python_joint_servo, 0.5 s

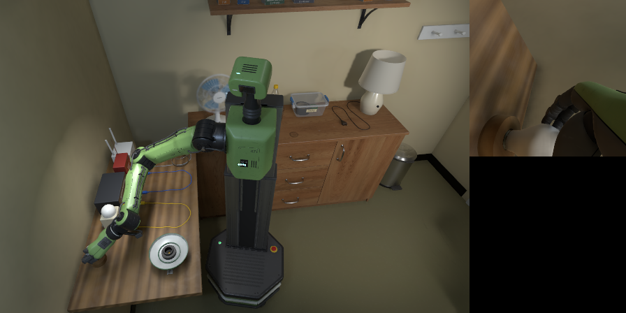R joints -14 60 103 -69 24, 406 -589 82, -18 -72 -67, 97 -24 0, 51, tips 15 13 125, 24 80 125, 6 79 125, -10 40 66. Torso joints 763. Base. Camera 886 45 1120, -72 -9 -68, -13 99 0
arm.servo_j([-0.243, 1.049, 1.802, -1.211, 0.413])
arm.gripper.move(0.051)
arm.move_thumb(0.015, 0.013, 0.125)
arm.move_index(0.024, 0.080, 0.125)
arm.move_middle(0.006, 0.079, 0.125)
arm.move_ring(-0.010, 0.040, 0.066)
torso.move(0.763)
base.move(0.000, 0.000, 0.000)

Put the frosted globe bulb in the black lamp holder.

arm.servo_j([-0.147, 1.018, 1.812, -1.368, 0.387])
arm.gripper.move(0.031)
arm.move_thumb(0.016, 0.033, 0.121)
arm.move_index(0.023, 0.067, 0.124)
arm.move_middle(0.006, 0.068, 0.123)
arm.move_ring(-0.010, 0.040, 0.061)
